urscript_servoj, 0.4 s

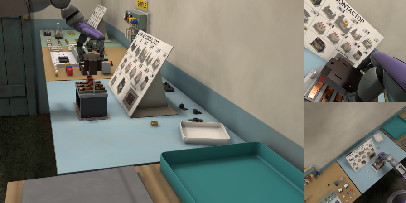R joints -23 98 80 -5 -63 7, 659 264 210, -1 -2 -100, 96 29 -2, 30, tips 14 11 123, 14 79 123, 7 33 70, -8 29 64, -17 31 56. Torso joints 683. Base. Camera 958 -906 479, -6 94 -34, 99 8 5
servoj([-0.4077, 1.7146, 0.080, -0.0880, -1.0914, 0.1240])
rq_move(172)
set_thumb([0.014, 0.011, 0.123])
set_index([0.014, 0.079, 0.123])
set_middle([0.007, 0.033, 0.070])
set_ring([-0.008, 0.029, 0.064])
set_little([-0.017, 0.031, 0.056])
set_torso([0.683])
set_base([0.000, 0.000, 0.0000])

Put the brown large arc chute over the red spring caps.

servoj([-0.4144, 1.6943, 0.077, -0.0019, -1.0698, -0.0041])
rq_move(214)
set_thumb([0.015, 0.042, 0.115])
set_index([0.018, 0.046, 0.116])
set_ring([-0.008, 0.029, 0.063])
set_little([-0.017, 0.031, 0.057])
